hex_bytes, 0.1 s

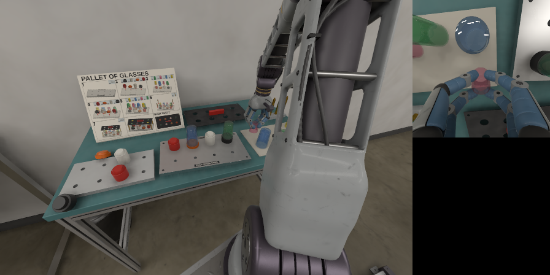R 229 401 589, 0 100 0, -98 0 -21, 9, tips 19 -12 144, 18 13 145, -18 12 145, -18 -13 145. Base. Camera 467, 0 64 77, 100 0 0

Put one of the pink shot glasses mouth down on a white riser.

8058796F0800800800FFF8008008008008008008007F77F380080D7F3800800800
